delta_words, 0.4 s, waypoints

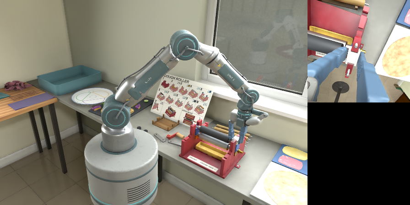R 422 680 990, 0 100 0, 76 0 -65, 32. Base. Camera 838, 0 43 90, 100 0 0

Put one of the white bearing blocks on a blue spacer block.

R left 1 up 23 tipaway 0 open 1 B500500500
